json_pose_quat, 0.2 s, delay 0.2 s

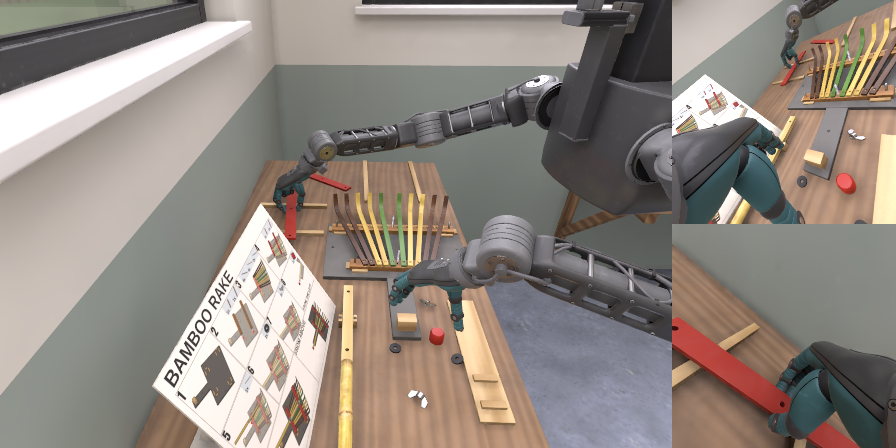R 765 -292 13, 0 0 -100, 100 -5 0, 27, tips 15 24 125, 23 66 125, 6 66 125, -10 42 57. L 529 303 121, 0 0 -100, -65 76 0, 96, tips 15 12 123, 21 -106 124, 4 -106 125, -13 -107 122. Base. Camera 771 818 650, -11 -84 -54, -99 14 0
{"right": {"position": [0.765, -0.292, 0.013], "rotation": [0.000, -0.725, -0.689, -0.001], "gripper": 0.027, "thumb": [0.015, 0.024, 0.125], "index": [0.023, 0.066, 0.125], "middle": [0.006, 0.066, 0.125], "ring": [-0.010, 0.042, 0.057]}, "left": {"position": [0.529, 0.303, 0.121], "rotation": [0.001, -0.344, 0.939, 0.000], "gripper": 0.096, "thumb": [0.015, 0.012, 0.123], "index": [0.021, -0.106, 0.124], "middle": [0.004, -0.106, 0.125], "ring": [-0.013, -0.107, 0.122]}, "base": [0.000, 0.000, 0.000]}

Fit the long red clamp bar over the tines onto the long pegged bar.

{"right": {"position": [0.756, -0.287, 0.064], "rotation": [0.000, -0.707, -0.707, -0.001], "gripper": 0.012, "thumb": [0.017, 0.043, 0.120], "index": [0.022, 0.058, 0.123], "middle": [0.006, 0.057, 0.123], "ring": [-0.010, 0.042, 0.056]}}
